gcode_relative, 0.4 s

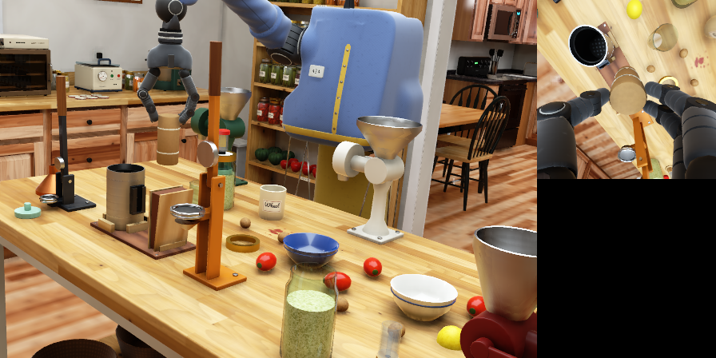R 937 -25 329, 0 1 -100, -73 68 1, 48, tips 0 -35 177, 15 35 178, -15 36 178. Base. Camera 2102 1063 591, -81 -53 -25, -57 82 8

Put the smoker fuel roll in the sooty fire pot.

G91 G1 X28.4 Y-76.4 Z-0.6 A-0.4 B-0.1 C3.7 S33.0
